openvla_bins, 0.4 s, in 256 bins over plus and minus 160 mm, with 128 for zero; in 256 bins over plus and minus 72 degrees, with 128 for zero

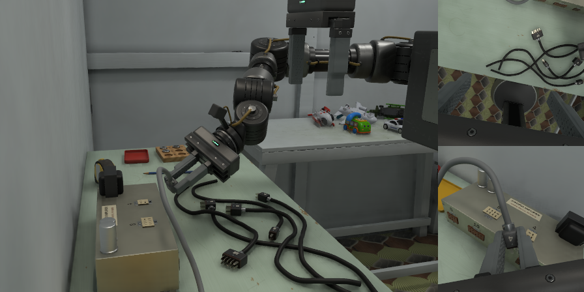R -83 69 804, -72 56 -40, -69 -57 44, 18. L 135 -93 604, -1 96 27, -25 -26 93, 110. Camera 402, 1 -96 -27

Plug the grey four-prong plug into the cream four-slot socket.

111 121 130 96 147 146 0 128 128 128 128 128 128 255
